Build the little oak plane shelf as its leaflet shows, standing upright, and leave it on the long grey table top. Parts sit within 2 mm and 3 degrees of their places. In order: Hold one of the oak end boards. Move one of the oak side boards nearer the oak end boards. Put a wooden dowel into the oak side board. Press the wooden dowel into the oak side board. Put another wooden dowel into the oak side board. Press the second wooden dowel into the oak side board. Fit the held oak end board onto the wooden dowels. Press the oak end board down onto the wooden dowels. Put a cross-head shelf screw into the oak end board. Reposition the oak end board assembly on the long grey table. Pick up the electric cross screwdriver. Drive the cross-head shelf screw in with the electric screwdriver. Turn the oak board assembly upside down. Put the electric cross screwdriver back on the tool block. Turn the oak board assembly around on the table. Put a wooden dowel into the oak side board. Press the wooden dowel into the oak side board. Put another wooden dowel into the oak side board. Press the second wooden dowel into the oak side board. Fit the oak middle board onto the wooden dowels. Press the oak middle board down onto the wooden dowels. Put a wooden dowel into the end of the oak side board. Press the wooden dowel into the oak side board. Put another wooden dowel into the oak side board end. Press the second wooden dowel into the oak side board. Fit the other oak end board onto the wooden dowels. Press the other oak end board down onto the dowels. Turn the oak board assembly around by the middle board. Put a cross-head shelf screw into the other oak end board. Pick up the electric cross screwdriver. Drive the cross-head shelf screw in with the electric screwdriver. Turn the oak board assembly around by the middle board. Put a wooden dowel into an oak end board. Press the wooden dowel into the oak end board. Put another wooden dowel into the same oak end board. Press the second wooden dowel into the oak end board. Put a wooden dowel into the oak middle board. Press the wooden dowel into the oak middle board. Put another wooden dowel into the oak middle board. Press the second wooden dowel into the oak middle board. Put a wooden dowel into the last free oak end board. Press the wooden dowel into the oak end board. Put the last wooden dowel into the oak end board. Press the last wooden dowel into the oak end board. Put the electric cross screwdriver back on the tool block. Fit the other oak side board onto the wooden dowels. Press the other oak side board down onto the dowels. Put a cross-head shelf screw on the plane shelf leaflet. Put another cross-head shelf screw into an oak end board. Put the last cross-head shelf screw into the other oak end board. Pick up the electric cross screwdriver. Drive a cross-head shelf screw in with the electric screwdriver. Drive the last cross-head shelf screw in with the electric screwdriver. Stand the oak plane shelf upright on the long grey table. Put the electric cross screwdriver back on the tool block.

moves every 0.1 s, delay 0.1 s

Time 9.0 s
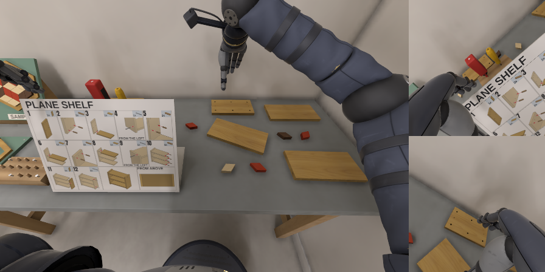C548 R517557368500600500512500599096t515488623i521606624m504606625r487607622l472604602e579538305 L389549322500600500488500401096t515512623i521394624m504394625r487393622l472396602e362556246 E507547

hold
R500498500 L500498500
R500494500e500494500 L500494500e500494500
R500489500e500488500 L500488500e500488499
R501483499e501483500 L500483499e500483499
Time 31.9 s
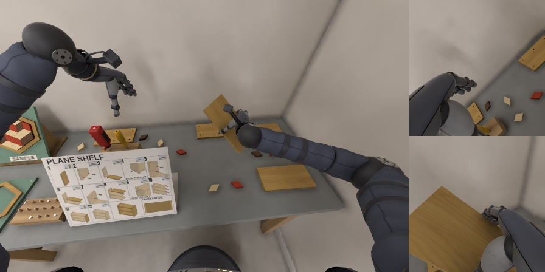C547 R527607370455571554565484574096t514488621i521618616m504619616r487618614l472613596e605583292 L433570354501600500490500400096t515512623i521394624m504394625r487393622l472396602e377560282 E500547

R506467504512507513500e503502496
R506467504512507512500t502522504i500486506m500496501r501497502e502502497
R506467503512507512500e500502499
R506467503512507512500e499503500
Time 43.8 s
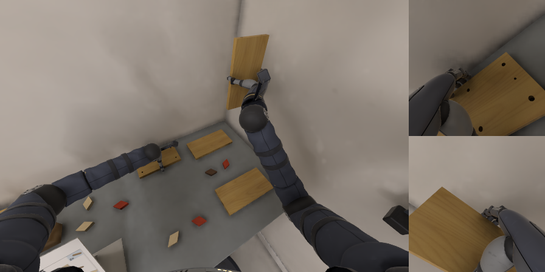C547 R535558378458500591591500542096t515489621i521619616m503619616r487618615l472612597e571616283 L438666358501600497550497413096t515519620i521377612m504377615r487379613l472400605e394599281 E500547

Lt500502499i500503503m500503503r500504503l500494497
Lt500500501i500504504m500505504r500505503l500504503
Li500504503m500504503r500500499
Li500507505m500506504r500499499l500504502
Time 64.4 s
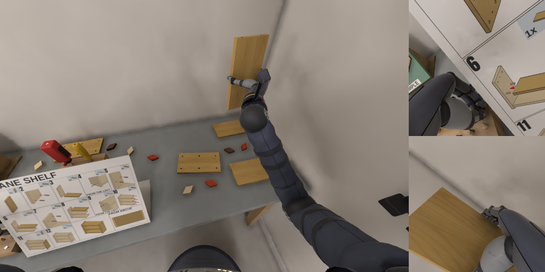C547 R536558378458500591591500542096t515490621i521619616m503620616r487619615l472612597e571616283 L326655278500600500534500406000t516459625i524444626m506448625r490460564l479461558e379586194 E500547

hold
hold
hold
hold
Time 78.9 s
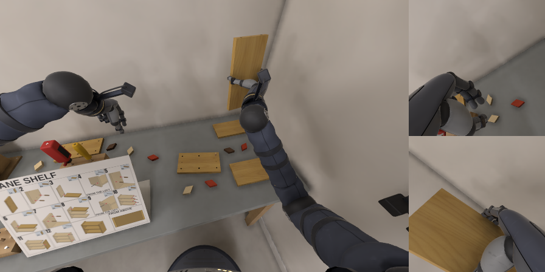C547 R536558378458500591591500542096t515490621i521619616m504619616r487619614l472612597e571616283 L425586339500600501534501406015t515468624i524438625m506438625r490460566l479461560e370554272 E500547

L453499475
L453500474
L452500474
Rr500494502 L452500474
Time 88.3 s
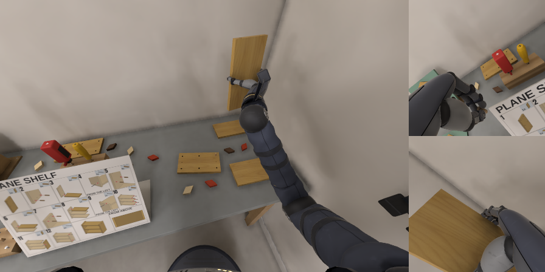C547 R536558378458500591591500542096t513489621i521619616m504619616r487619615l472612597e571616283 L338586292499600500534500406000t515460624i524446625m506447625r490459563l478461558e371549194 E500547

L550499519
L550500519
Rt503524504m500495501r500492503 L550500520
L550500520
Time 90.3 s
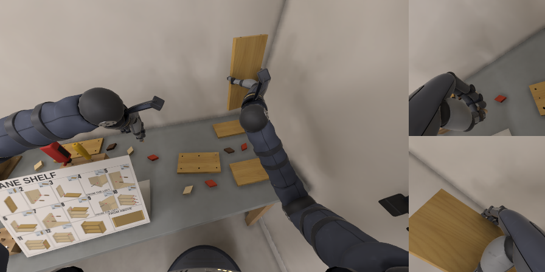C547 R535558378458500591591500542096t514489621i521619616m503619616r487618615l472612597e571616283 L448592334500600500534500406000t515460624i524446625m506447625r490459563l478461558e380558286 E500547

L540534506e534516528
L540535506
L540535506
L539535506
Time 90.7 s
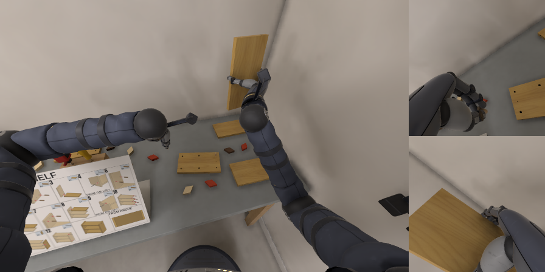C547 R535558378458500591591500542096t515489621i521619616m503619616r487618615l472612597e571616283 L466607337500600500534500406000t515460624i524446625m506447625r490459563l478461558e395566299 E500547

Rt500525504 L539534506
L540534505e539517514
L540535506
L539535506
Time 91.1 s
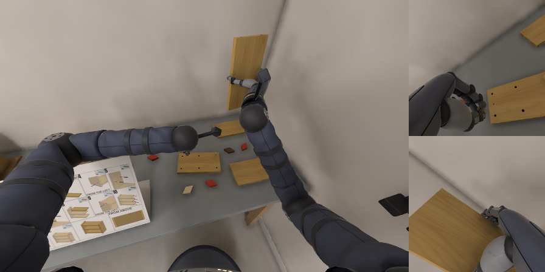C547 R536558378458500591591500542096t514489621i521619616m503619616r487618615l472612597e571616283 L484623340500600500534500406000t515460624i524446625m506447625r490459563l478461558e412575306 E500547

L539534506
L540534506
L540535506e542516501
Rt503525503 L538534506e541513499
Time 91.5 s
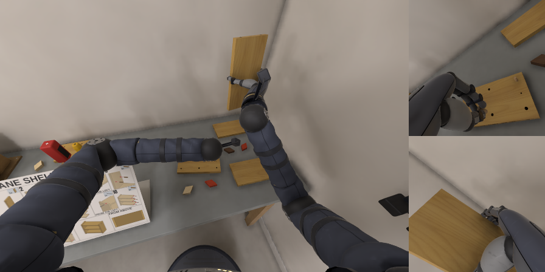C547 R535558378458500591591500542096t514489621i521619616m503619616r487619615l472612597e571616283 L501639343500600500534500406000t515460624i524446625m506447625r490459563l478461558e430584309 E500547

L530531505
L520527503
L509516501
hold
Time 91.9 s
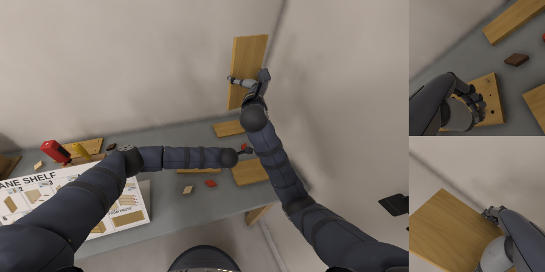C547 R535558378458500591591500542096t515489621i521619616m503619616r487618615l472612597e571616283 L514653345500600500534500406000t515460624i524446625m506447625r490459563l478461558e444590307 E500547

hold
hold
Rt500525504m501495502
hold
L499502500
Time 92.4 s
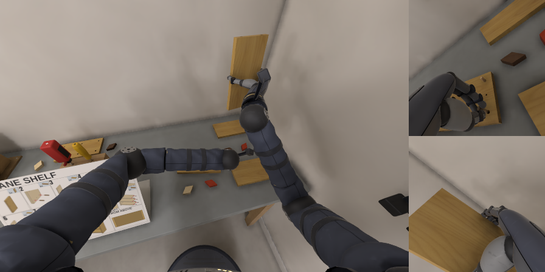C547 R535558378458500591591500542096t515489621i521619616m503619616r487618615l472612597e571616283 L515654345500600500534500406000t515460624i524446625m506447625r490459563l478461558e445591307 E500547

L499505500
L499505500
L500502500
hold
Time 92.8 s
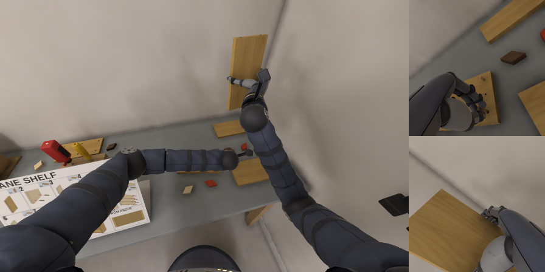C547 R536558378458500591591500542096t514489621i521619616m503619616r487618615l472612597e571616283 L515656346500600500534500406000t515460624i524446625m506447625r490459563l478461558e445592306 E500547

hold
Rt503526503i500488504m501495501r501494502
hold
L500499499
hold
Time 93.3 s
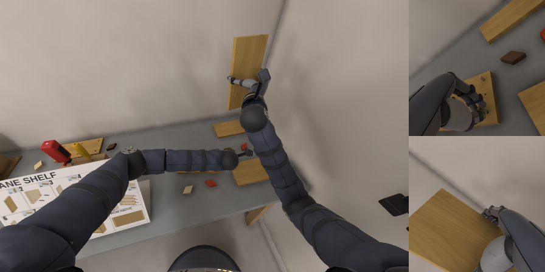C547 R536558378458500591591500542096t515490621i521619616m503619616r487619615l472612597e571616283 L515656346500600500534500406000t515460624i524446625m506447625r490459563l478461558e445592306 E500547

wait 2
L499500500
Rt500525503i500487505
L499501500
L499502500
L500503500
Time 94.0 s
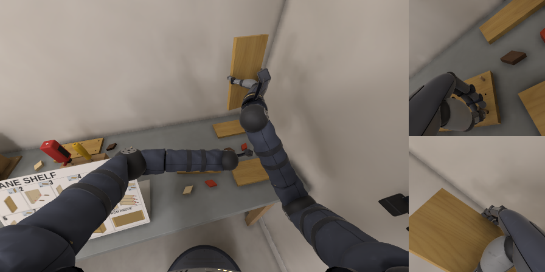C547 R535558378458500591591500542096t514490621i521619615m503619616r487619615l472612597e571616283 L515656346500600500534500406000t515460624i524446625m506447625r490459563l478461558e445592306 E500547

L500503499
L500502499
L500501500
L500502500
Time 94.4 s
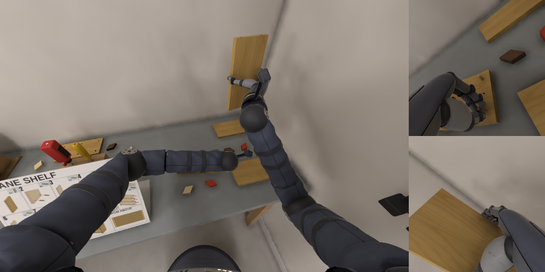C547 R535558378458500591591500542096t514490621i521619615m503619616r487619615l472612597e571616283 L515657346500600500534500406000t515461625i524446625m506447625r490459563l478461558e445592306 E500547

L500503500
hold
hold
hold
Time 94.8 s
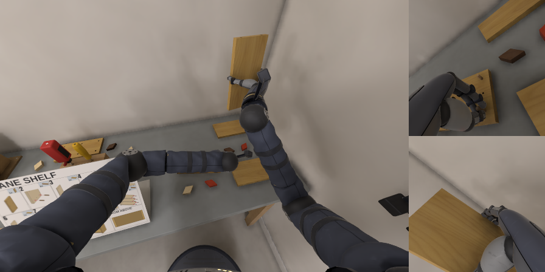C547 R535558378458500591591500542096t514490621i521619615m503619616r487619615l472612597e571616283 L515658346500600500534500406000t515461625i524446625m506447625r490459563l478461558e446593306 E500547

Rt502525504r500495502 Li499500500m500499500
Lt500502500i500497500m500496501r500501501l501500501
Lt500506500i500493500m501492501r500500502l501500502
Lt500507500i500493500m500492501
Lm500495500r500500502l500500501
hold
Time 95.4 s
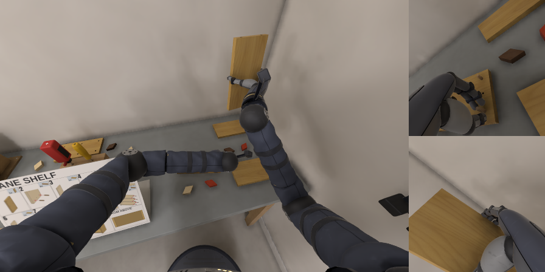C547 R535558378458500591591500542096t514489621i521619615m503619616r487619615l472612597e571616283 L515658346500600500534500406012t515467625i524439625m506439626r490459565l479461559e446593306 E500547

Li500499500
hold
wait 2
L499490499
L499483501
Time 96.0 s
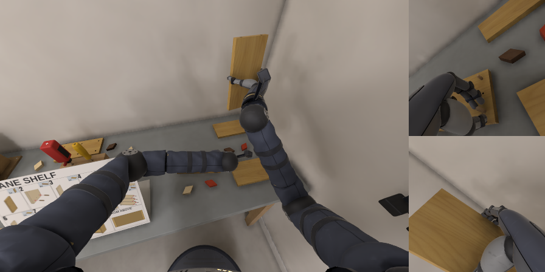C547 R535558378458500591591500542096t514489621i521619616m503619616r487619615l472612597e571616283 L515657346500600500534500406015t515468625i524438625m506438625r490460566l479461560e446593306 E500547

L497488507
L496497512e499494503
L497504509e501496502
L499507503
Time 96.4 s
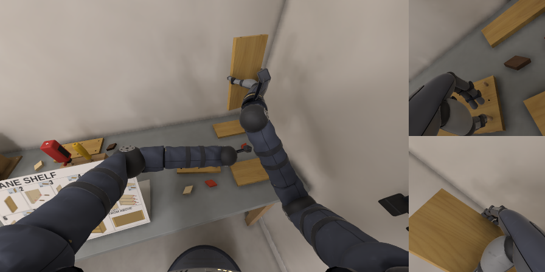C547 R536558378458500591591500542096t514489621i521619616m503619616r487619615l472612597e571616283 L514654349500600500534500406015t515468625i524438625m506438625r490460566l479461560e445590307 E500547

L500509500
Rt503525503i500486505r501495502 L499511500t501500500
L499514501
L499515502t502501500
